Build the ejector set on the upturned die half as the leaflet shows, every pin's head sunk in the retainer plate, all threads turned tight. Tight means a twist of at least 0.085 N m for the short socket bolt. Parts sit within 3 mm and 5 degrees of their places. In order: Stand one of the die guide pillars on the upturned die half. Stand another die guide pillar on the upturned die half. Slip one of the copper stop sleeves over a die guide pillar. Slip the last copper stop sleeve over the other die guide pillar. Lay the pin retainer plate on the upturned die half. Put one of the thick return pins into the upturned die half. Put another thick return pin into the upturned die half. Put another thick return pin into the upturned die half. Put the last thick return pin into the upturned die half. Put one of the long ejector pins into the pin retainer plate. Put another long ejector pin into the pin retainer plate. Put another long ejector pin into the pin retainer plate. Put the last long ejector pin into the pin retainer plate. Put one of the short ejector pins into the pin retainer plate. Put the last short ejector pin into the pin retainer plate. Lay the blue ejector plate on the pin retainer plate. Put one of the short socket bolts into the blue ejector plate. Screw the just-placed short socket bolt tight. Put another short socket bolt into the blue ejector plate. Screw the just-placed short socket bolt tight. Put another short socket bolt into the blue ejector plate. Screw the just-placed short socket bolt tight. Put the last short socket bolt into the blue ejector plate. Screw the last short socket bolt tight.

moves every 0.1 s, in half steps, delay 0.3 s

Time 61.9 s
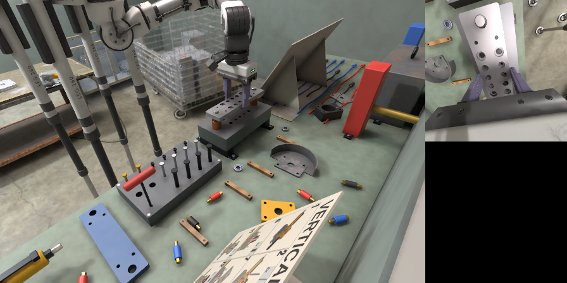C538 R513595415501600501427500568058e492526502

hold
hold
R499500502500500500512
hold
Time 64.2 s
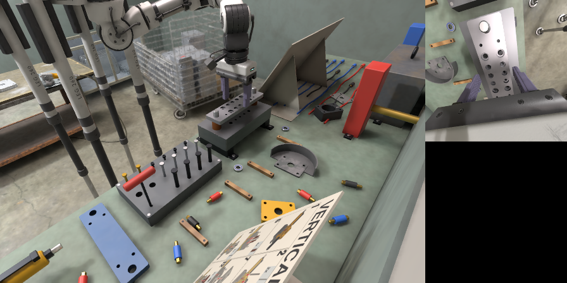C538 R511589410501600501427500568059e493523498

R451492400
R451498400
R454506403
R459522413
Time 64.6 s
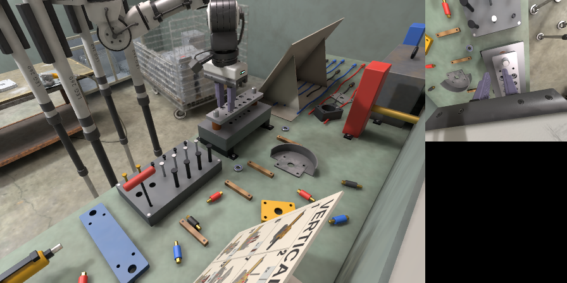C538 R502586391501600502427500568027e497521480

R466536429
R479538456
R491534482
R500520497497500500500
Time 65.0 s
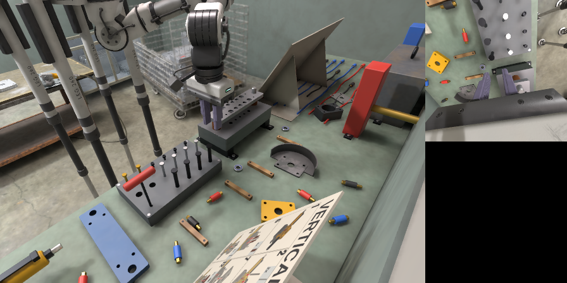C538 R494590373502600502427500568027e498522462

hold
hold
hold
R500506500
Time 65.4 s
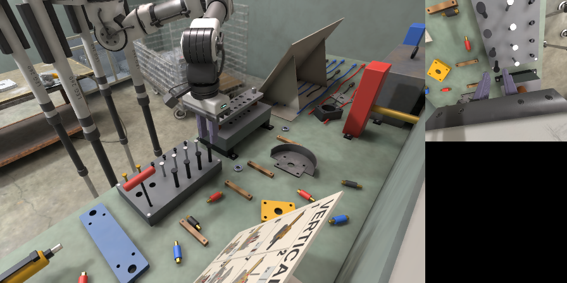C538 R492595371502600501427501568027e499525460

R500514500
R499526502502500501500
R499532502
R500528500
R500518500
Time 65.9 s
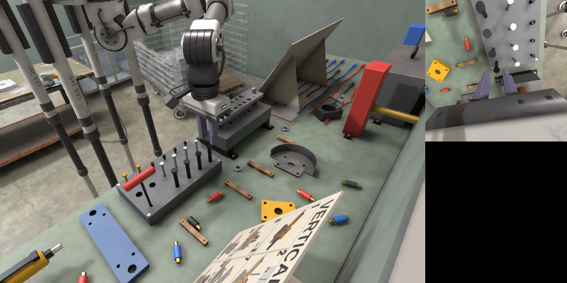C538 R492596371501600501427501568027e499526460

R500508500
hold
hold
R500498500500500500483
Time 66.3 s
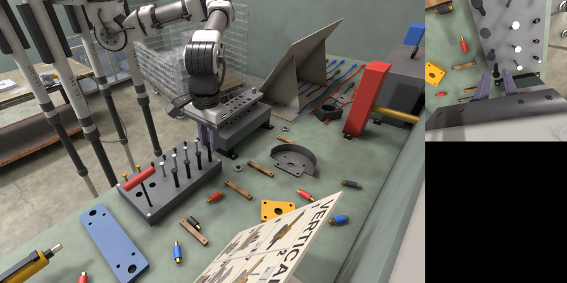C538 R492601371501600501427500568027e500528459

hold
R500500500
hold
hold
hold
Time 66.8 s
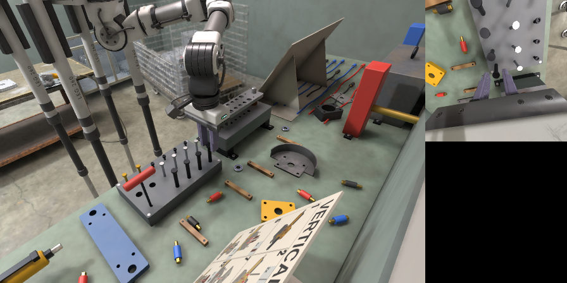C538 R492601371501600501427500568027e500528459

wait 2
R500488500
R500470500
R502440501
R503418505
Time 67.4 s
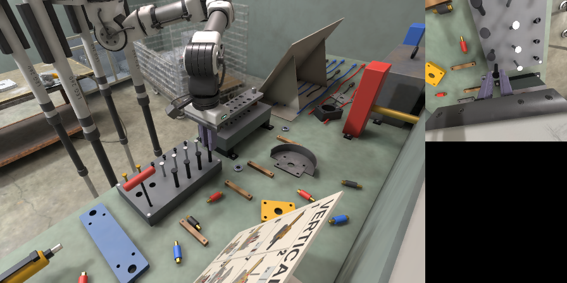C538 R492601371501600501427500568015e500528459

R511404518
R523404535
R537416558
R547434574
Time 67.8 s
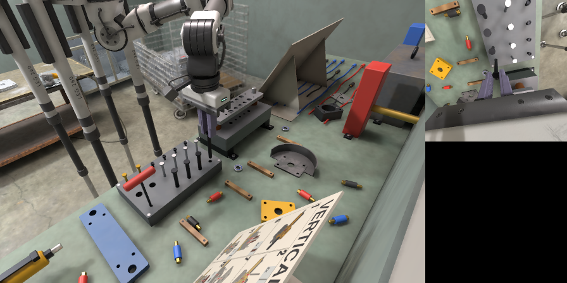C538 R493586372501600501427500568015e498521462

R555456586
R560472590
R563484593
R563488593
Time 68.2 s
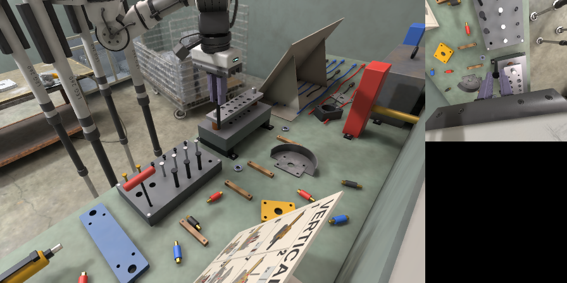C538 R502572386501600501427500568015e496515476

R563492593
R563494593
R560498587
R552504578
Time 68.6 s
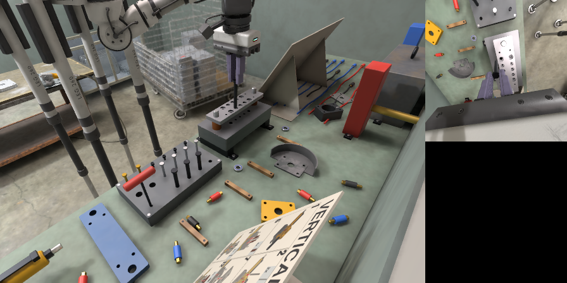C538 R516569408501600501427500568015e492516492

R536512554
R519518530
R507516511
hold
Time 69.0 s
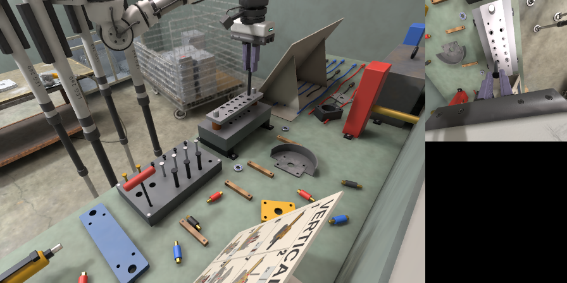C538 R525570422500600501427499568015e489519503

hold
hold
R498502496
R495504493
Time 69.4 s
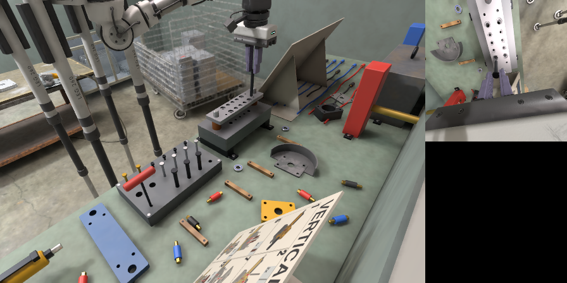C538 R526572423500600501427499568015e489520504

R492506494
R492506494
R494506495
R495506496
R497508497
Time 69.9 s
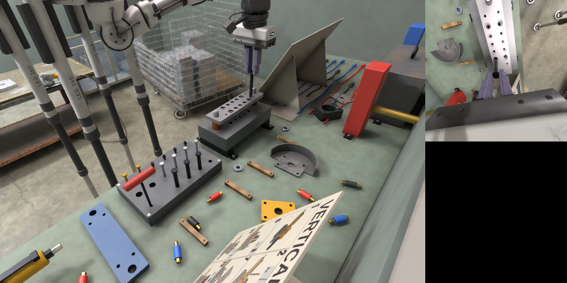C538 R525573421501600501427499568015e489520504

R498510499
R500514500
R500518500
R500532500
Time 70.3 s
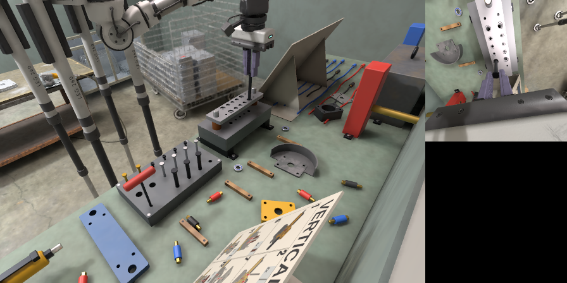C538 R524574421500600501427499568015e490521503

R500544500
R500552500
R500552500
R500552500
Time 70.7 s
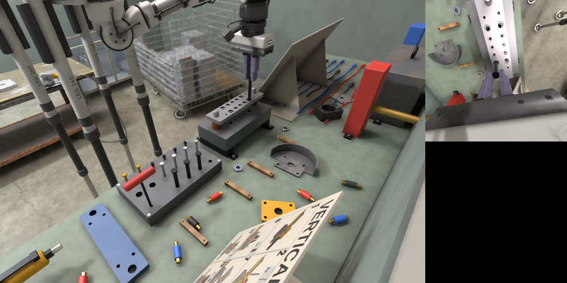C538 R524580421500600501427499568015e490524504

R502550501
R502536501
R500520500
hold
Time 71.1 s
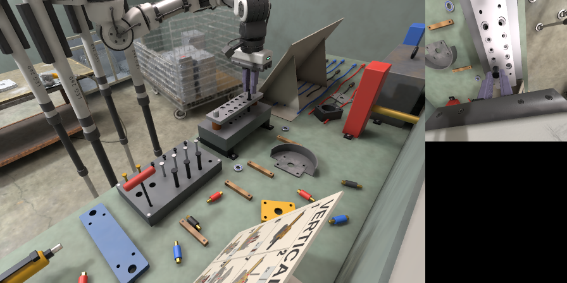C538 R524590421500600501427499568015e491529504

hold
R500500500
hold
R500500500500500500512
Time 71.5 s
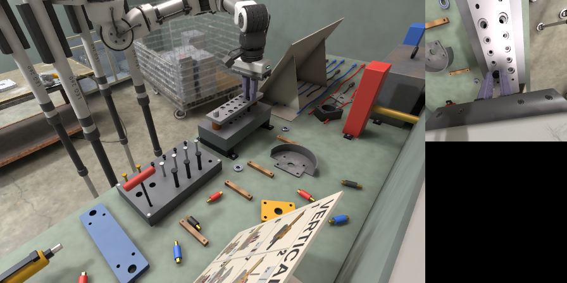C538 R524594421500600501427499568015e492530504

hold
hold
hold
hold
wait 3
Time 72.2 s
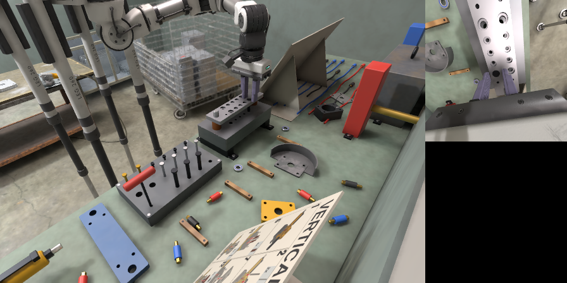C538 R524594421500600501427499568027e492530504

R498488496
R495476485
R488472453
R479478419
R473490396
R468500389
R460506390
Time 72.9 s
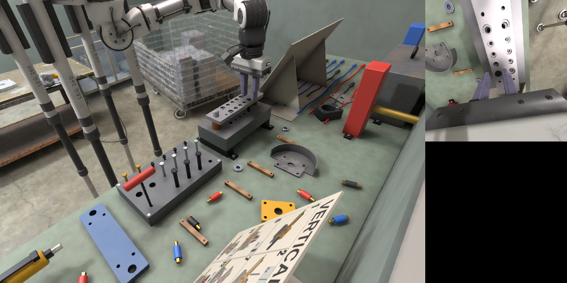C538 R522589415501600501427500568027e494528497

R449506394
R437506402
R425504410
R415504418
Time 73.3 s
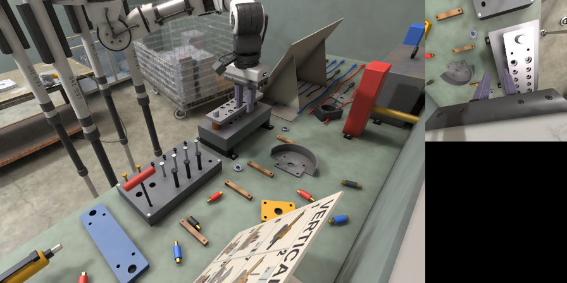C538 R514590390501600502427499568027e499527478

R409506425
R409512434
R420518443
R447524463
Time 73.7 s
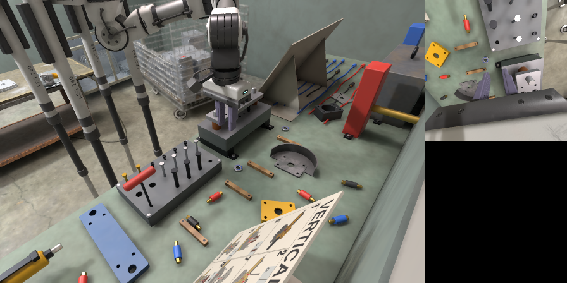C538 R500590374501600502427500568027e500527462

R474528481
R494518495
R498508499
hold
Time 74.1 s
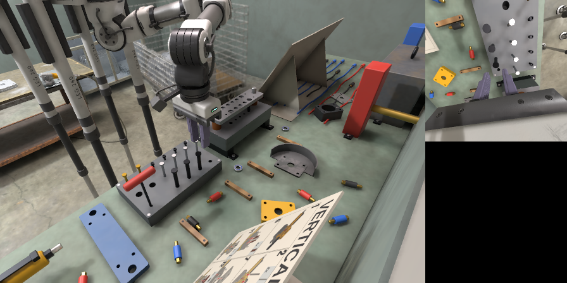C538 R486594364501600501427500568027e499528452

hold
R500510500
R500522500
R500528500
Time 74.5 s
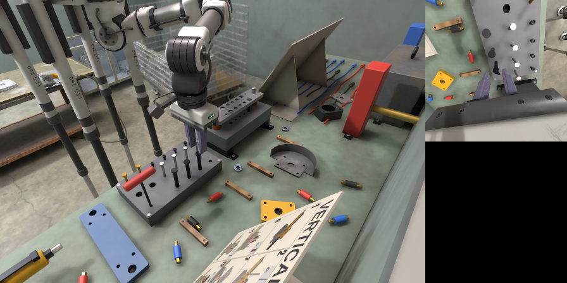C538 R486596364501600501427500568027e499529452

R500524500
R500514500
hold
R500500500
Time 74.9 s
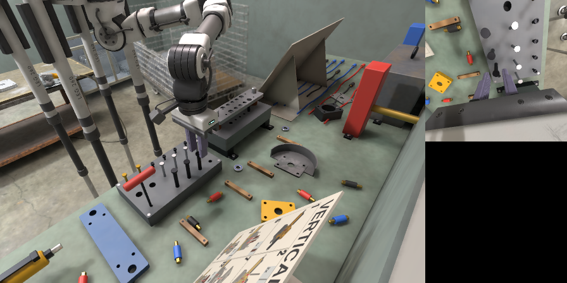C538 R485601364501600501427500568027e499531452

R500500500500500500483
hold
hold
hold
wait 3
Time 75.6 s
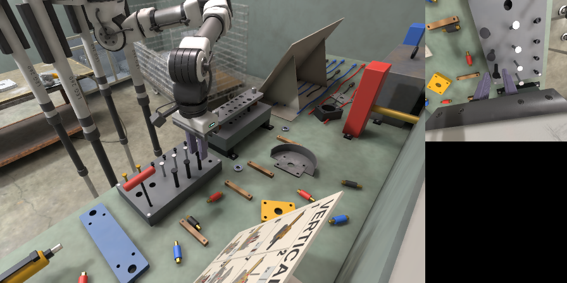C538 R485602364501600501427500568016e499531452

hold
R500486500
R500470500
R500442503
R502418507
R510406522
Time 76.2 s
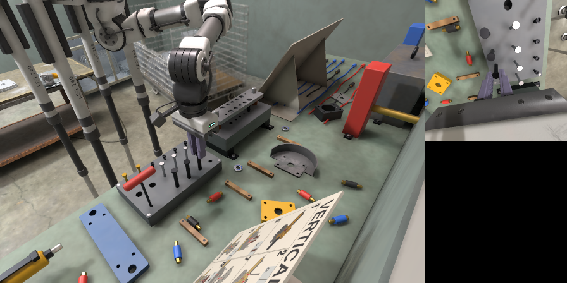C538 R485600364501600501427500568015e499530452

R522406539
R535422564
R543438579
R550458590
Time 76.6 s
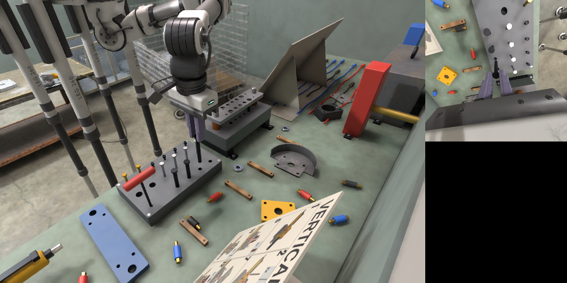C538 R488581368501600501427500568015e498522457

R552470594
R552482597
R553488598
R553492598
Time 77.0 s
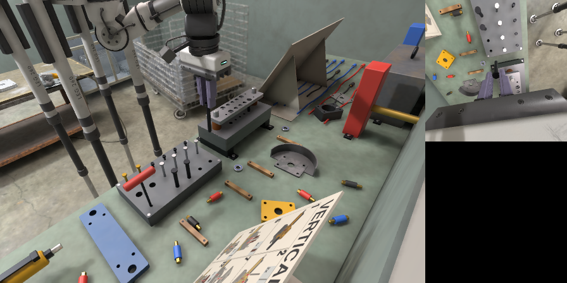C538 R497571385501600501427500568015e497518475

R553494598
R553494598
R553496598
R550498592
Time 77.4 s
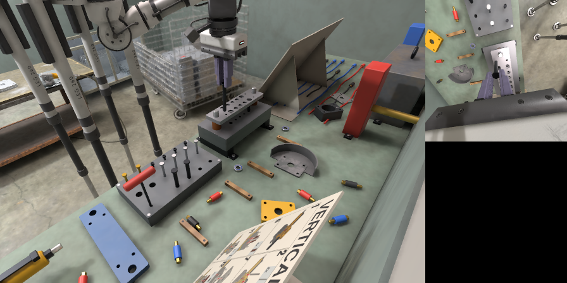C538 R508569405501600501427500568015e493519494

R545506583
R532514556
R517520530
R505514510
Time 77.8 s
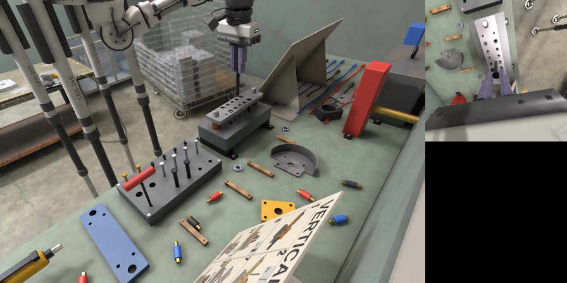C538 R517569422500600501427500568015e488522508

hold
hold
R498502496
R495504493
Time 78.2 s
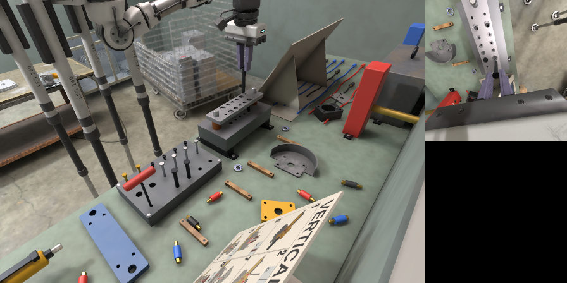C538 R520572428500600501427499568015e487524511

R492506491
R491504492
R494504495
R495504496
